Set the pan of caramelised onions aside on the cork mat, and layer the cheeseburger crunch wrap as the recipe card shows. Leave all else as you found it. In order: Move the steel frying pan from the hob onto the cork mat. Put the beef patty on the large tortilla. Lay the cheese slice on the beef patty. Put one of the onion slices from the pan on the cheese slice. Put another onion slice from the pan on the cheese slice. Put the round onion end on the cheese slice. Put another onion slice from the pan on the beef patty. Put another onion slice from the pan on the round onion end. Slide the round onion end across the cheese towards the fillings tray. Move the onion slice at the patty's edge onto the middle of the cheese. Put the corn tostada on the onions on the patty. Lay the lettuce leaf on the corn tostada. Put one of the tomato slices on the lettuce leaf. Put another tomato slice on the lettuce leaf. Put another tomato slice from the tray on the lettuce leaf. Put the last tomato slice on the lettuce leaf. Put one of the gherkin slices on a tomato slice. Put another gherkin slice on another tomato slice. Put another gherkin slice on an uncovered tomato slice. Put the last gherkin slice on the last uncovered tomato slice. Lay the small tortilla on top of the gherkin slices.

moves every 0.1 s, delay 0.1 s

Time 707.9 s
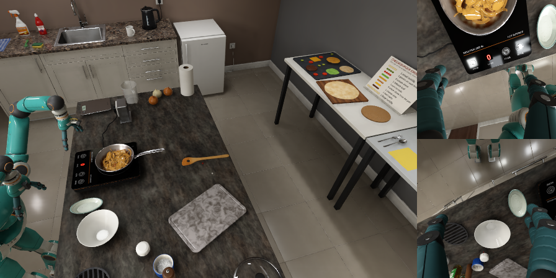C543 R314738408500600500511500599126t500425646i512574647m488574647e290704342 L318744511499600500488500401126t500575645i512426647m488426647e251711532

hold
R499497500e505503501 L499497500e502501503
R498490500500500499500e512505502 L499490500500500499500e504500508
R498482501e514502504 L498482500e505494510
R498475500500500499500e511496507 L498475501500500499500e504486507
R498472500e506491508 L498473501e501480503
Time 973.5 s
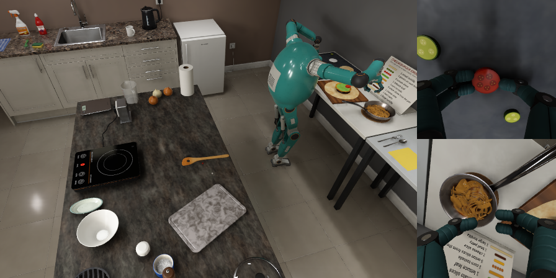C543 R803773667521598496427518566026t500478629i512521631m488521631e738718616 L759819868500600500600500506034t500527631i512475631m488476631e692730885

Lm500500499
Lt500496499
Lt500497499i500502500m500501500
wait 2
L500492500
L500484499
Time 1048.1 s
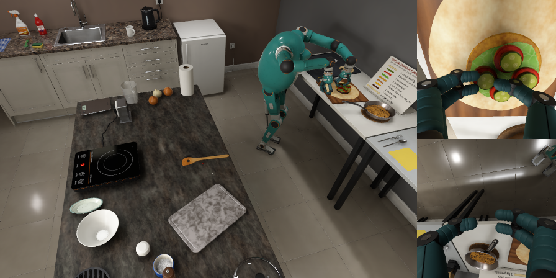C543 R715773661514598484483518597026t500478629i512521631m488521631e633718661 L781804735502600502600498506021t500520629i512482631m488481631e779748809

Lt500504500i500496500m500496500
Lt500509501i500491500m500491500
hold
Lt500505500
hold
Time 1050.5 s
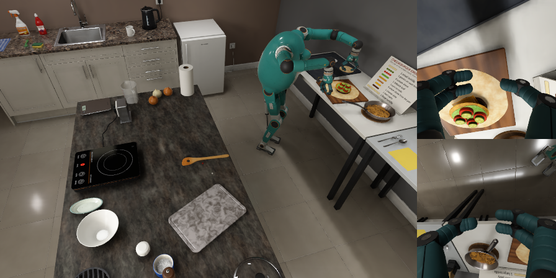C543 R715773661514598484483518597026t500478629i512521631m488521631e633718661 L809791781501600500598499480040t500529630i512472631m488472631e786740852

L529495548500508500500
L529495548500508500500
L529494547500508500500
L529494547500508500500
L528494546500507500500
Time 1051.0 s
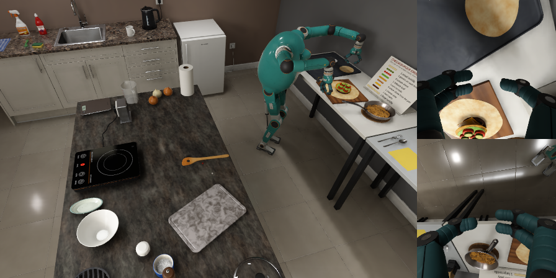C543 R715773661514598484483518597026t500478629i512521631m488521631e633718661 L827787810501600500593499464040t500529630i512472631m488472631e781736871

L523496538500506500500
L517497528500505500500
L510498515501503500500
L503499505
hold
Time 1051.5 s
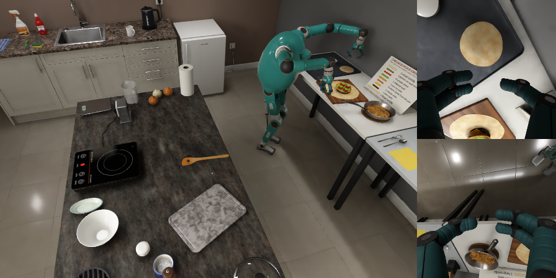C543 R715773661514598484483518597026t500478629i512521631m488521631e633718661 L836785826500600500590500456040t500529630i512472631m488472631e780734875

hold
L506514501t500498500
L513528503t500496499i500502499m500502499
L518539504500500501500t500499500i500502500m500502500
L521544505500500501500t500498499i500502499m500502499
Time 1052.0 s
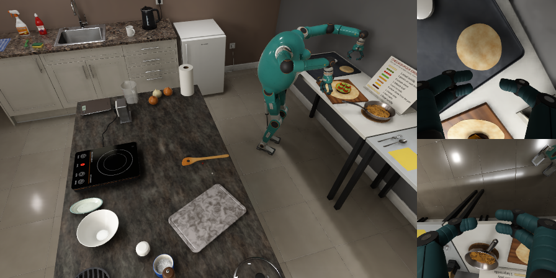C543 R715773661514598484483518597026t500478629i512521631m488521631e633718661 L839791826500600500590500456038t500527629i512472631m488472631e781737873

L521546505501500501500t500497499i500503499m500503499
L519543504t500501500i500501500m500501500
L512534502t500502501i500500501
L505525501
L502517501
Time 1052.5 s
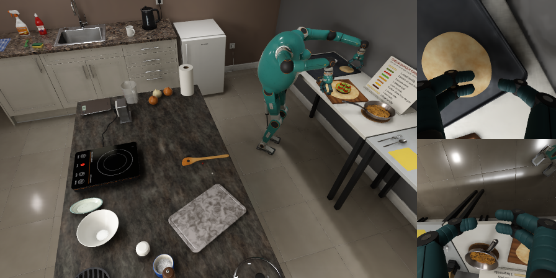C543 R715773661514598484483518597026t500478629i512521631m488521631e633718661 L849816829498600501590503456035t500527629i512474630m488474630e784749862

L500512501500500500500
hold
L500501499
hold
L500501499
Lt500495500i500504500m500504500
Li500505500m500505500
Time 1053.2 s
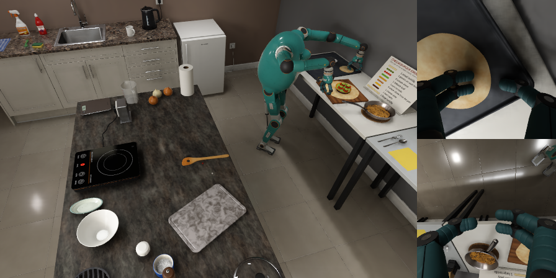C543 R715773661514598484483518597026t500478629i512521631m488521631e633718661 L849820829498600501590503456035t500527629i512474630m488474630e784750861

Lt500495500
Li500505500m500505500
Lt500498500i500504500m500505500
Lt500498500i500504501
Lt500497500i500504501m500504501
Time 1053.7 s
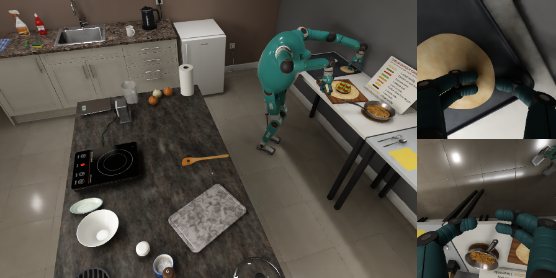C543 R715773661514598484483518597026t500478629i512521631m488521631e633718661 L849820829498600501590503456023t500521629i512481630m488481630e784750861

Lt500497500i500504501m500504501
Lt500496500i500505500m500505500
Lt500496500i500505500m500505500
Lt500496500i500505500m500505500
Lt500496499i500505500m500505500
Lt500496499i500504500m500505500
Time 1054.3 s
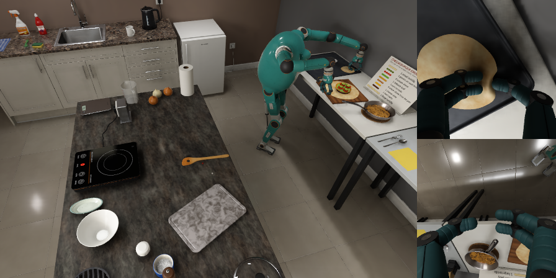C543 R715773661514598484483518597026t500478629i512521631m488521631e633718661 L849820829498600501590503456011t500516630i512487630m488488630e784750861

Lt500496499i500504500m500505500
Lt500496500i500504500m500505500
Lt500496500i500504500m500505500
Lt500496500i500504500m500505500
Lt500496500i500504501m500505500
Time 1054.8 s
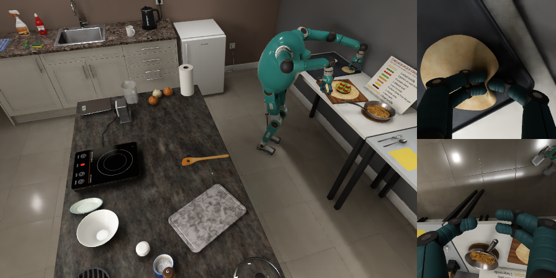C543 R715773661514598484483518597026t500478629i512521631m488521631e633718661 L849820829498600501590502456000t500510630i512493630m488495631e784750861

Lt500500499i500505501m500501500
Lt500499499i500501500
Lt500497498i500502498m500503498
Lt500494497i500503498m500504498
Lt500493496i500504497m500505497
Li500504498
Lt500494497
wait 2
L500494500
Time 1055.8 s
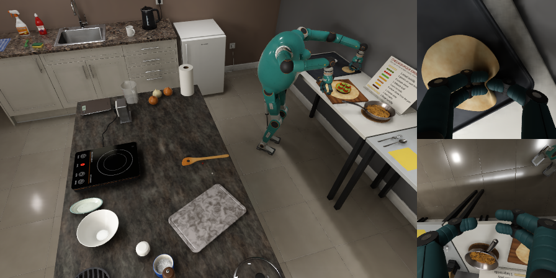C543 R715773661514598484483518597026t500478629i512521631m488521631e633718661 L849820829498600501590502456000t500510629i512495630m488495630e784750861

L500486500
L500477500
L500472500
L500470500
L499471499
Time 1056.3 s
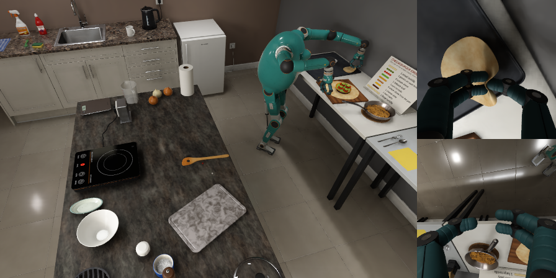C543 R715773661514598484483518597026t500478629i512521631m488521631e633718661 L849809829498600501590502456000t500510630i512494630m488495631e784744863

L498471498
L496472495
L492473491
L487474486500501501500
L480474477501503502500
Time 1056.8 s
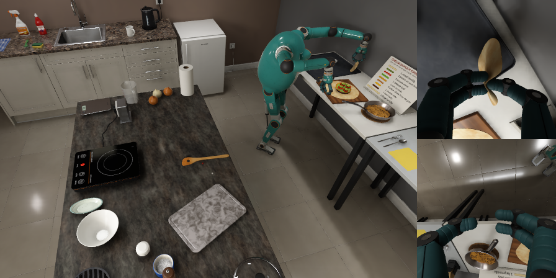C543 R715773661514598484483518597026t500478629i512521631m488521631e633718661 L847795827498600501590502456000t500510630i512494630m488495631e784739864

L473474468501504502500
L468476462501504501500
L466478461501503502500
L466480460501503502500
L466483459500504502500e503490484
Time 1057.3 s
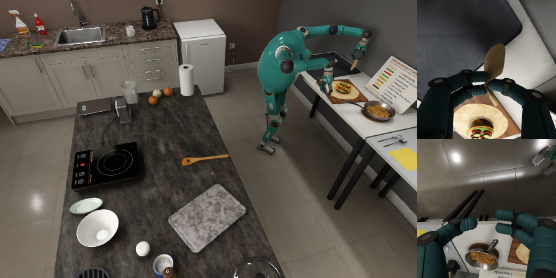C543 R715773661514598484483518597026t500478629i512521631m488521631e633718661 L830780807496600503586505450000t500509630i512494630m488495631e785733861

L464485458500504502500e502487481
L464487458501503502500e502489478
L464490458501503502500e502487475
L464494458501503502500e502490472
L464493457500504502500e501490469
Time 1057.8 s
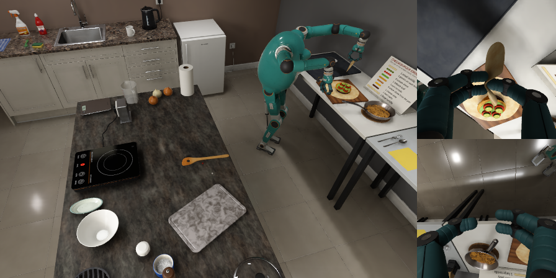C543 R715773661514598484483518597026t500478629i512521631m488521631e633718661 L810773784493600505583508444000t500509630i512494631m488495631e786726848

L464495457501505502500e499488466
L464496457501505502500e498491464
L463497457501504502500e496496462
L464500458501504502500
L466500460500504501500
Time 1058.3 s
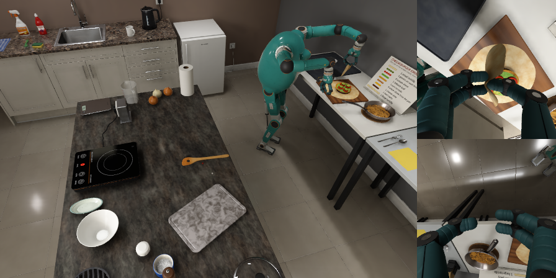C543 R715773661514598484483518597026t500478629i512521631m488521631e633718661 L792771762491599508578512439000t500509630i512494631m488495631e785722831

L471501466500503501500
L479501475500502501500
L489500487
hold
hold
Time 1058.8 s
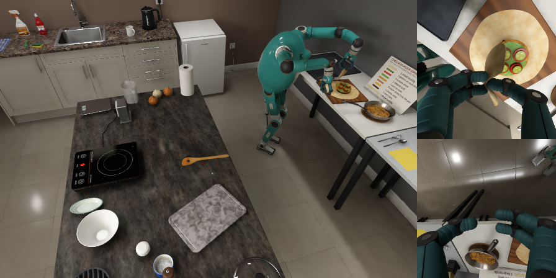C543 R715773661514598484483518597026t500478629i512521631m488521631e633718661 L778771747490599509575514435000t500509630i512494631m488495631e781722816

hold
hold
hold
L500500500
hold
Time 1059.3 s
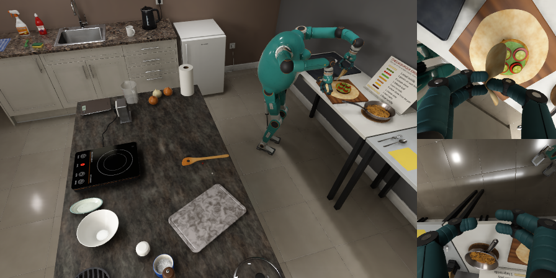C543 R715773661514598484483518597026t500478629i512521631m488521631e633718661 L778771747490599509575513435000t500509630i512494631m488495631e781722816

hold
hold
hold
hold
hold
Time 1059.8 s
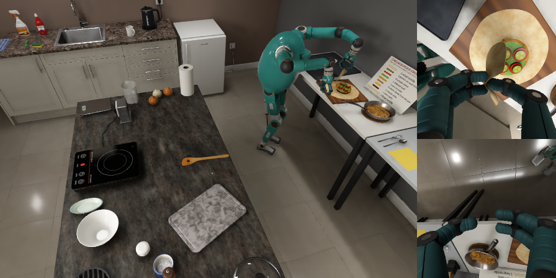C543 R715773661514598484483518597026t500478629i512521631m488521631e633718661 L778771747490599509575513435000t500509630i512494631m488495631e781722816

hold
hold
hold
hold
hold
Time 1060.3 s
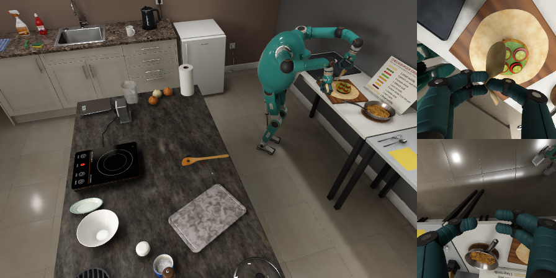C543 R715773661514598484483518597026t500478629i512521631m488521631e633718661 L778771747490599509575513435000t500509630i512494631m488495631e781722816

hold
hold
hold
L504509498
L507517496
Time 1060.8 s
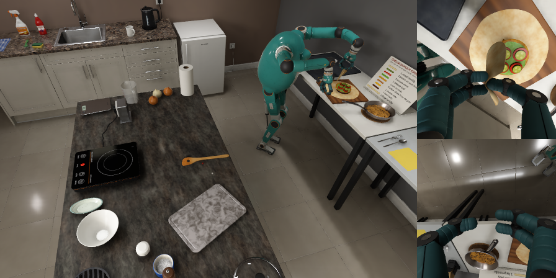C543 R715773661514598484483518597026t500478629i512521631m488521631e633718661 L778771747490599508575513435000t500509630i512494631m488495631e781723816

L509520494
L510518493499500499500
L510518492499500498500
L510517491499500498500
L511516490498500498500
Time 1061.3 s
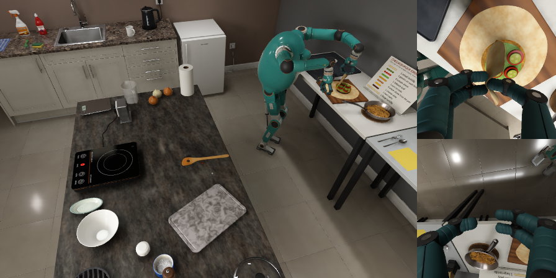C543 R715773661514598484483518597026t500478629i512521631m488521631e633718661 L783781743491599508575512435000t500509630i512494631m488495631e781728812

L510517490498500498500
L510517492500500497500
L509517492502500497500
L508516492503500497500
L508516492504501496500
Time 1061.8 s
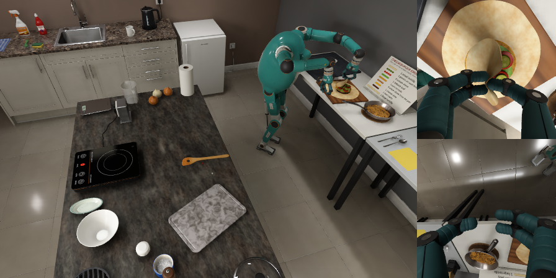C543 R715773661514598484483518597026t500478629i512521631m488521631e633718661 L789791738495600508575509435000t500509630i512494631m488495631e778733806

L508517492504501496500
L508517492504500496500
L508516492504500496500
L507514492503500497500
L504509495502500498500
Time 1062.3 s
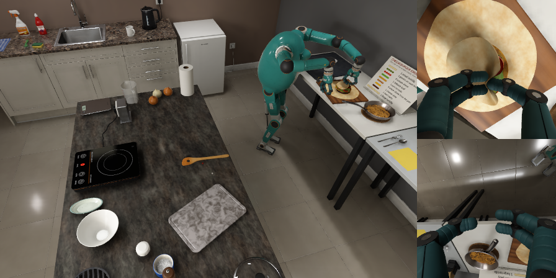C543 R715773661514598484483518597026t500478629i512521631m488521631e633718661 L793799734502599516575509435000t500509630i512494631m488495631e773736797

hold
L501500501
hold
hold
hold
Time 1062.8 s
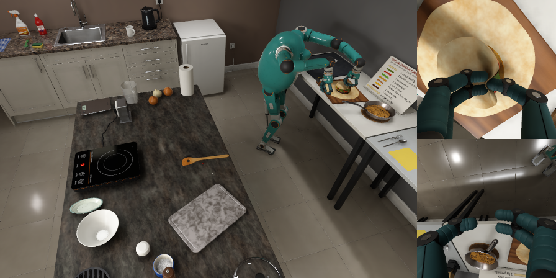C543 R715773661514598484483518597026t500478629i512521631m488521631e633718661 L794801733503598517575509435000t500509630i512494631m488495631e771737794

Lt500497498i500501499m500502499
Lt500508500i500490501m500490501
Lt500520502i500479502m500477502
Lt500524503i500479501m500478501
Li500481500m500480500
hold
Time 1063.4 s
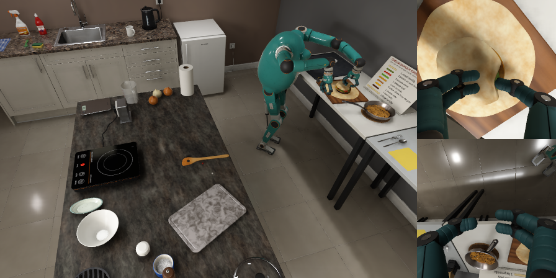C543 R715773661514598484483518597026t500478629i512521631m488521631e633718661 L794801733503598517575509435030t500525631i512478632m488478632e771737794

hold
Lt500501499i500497500
hold
hold
hold
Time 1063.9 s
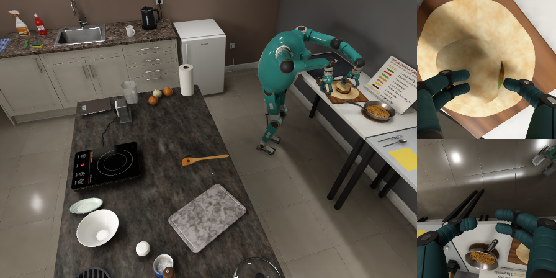C543 R715773661514598484483518597026t500478629i512521631m488521631e633718661 L794801733503598517575509435050t500534631i512467632m488467632e771737794

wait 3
L502499498
L506497494
L508489492
L507479493
L504468494
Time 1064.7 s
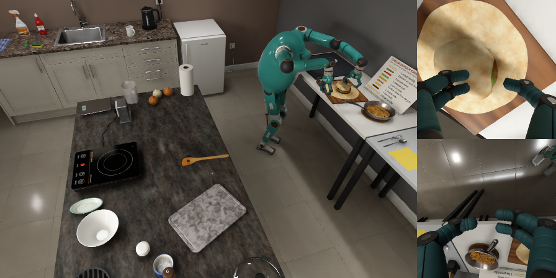C543 R715773661514598484483518597026t500478629i512521631m488521631e633718661 L797798731503598517575509435050t500534631i512467632m488467632e768736791

L501460495
L498454495
L497449495
L497455496
L498470497
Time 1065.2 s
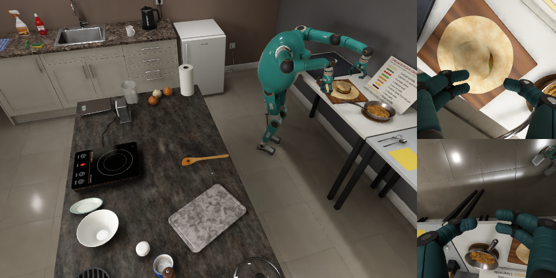C543 R715773661514598484483518597026t500478629i512521631m488521631e633718661 L797774728503598517576509435050t500534631i512467632m488467632e762724785

L499481498
L499484498e475495482
L499490499e478498485
L499497500e490500494
Le497500499
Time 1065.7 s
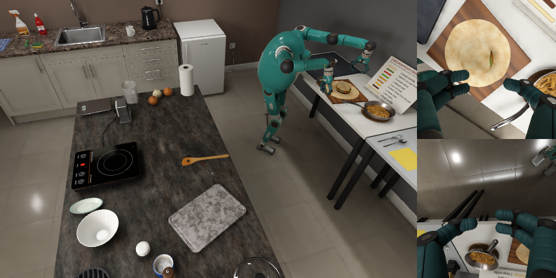C543 R715773661514598484483518597026t500478629i512521631m488521631e633718661 L796765727503598517576509435050t500534631i512467632m488467632e751720776

Le499500501
hold
hold
L500500500
hold
hold
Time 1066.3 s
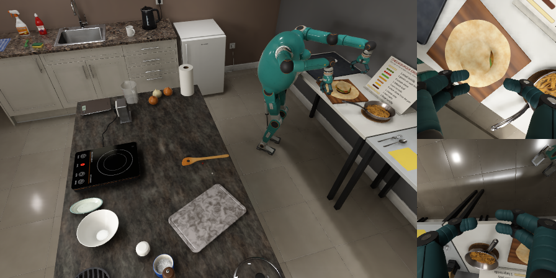C543 R715773661514598484483518597026t500478629i512521631m488521631e633718661 L796764727503598517576509435050t500534631i512467632m488467632e750720776

hold
hold
hold
hold
hold
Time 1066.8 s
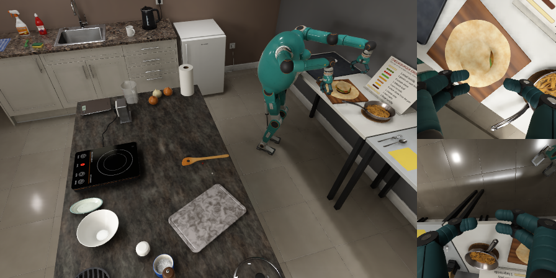C543 R715773661514598484483518597026t500478629i512521631m488521631e633718661 L796764727503598517576509435050t500534631i512467632m488467632e750720776

hold
hold
hold
hold
hold
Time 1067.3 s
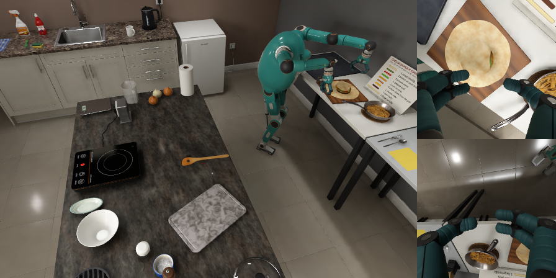C543 R715773661514598484483518597026t500478629i512521631m488521631e633718661 L796764727503598517576509435050t500534631i512467632m488467632e750720776

done
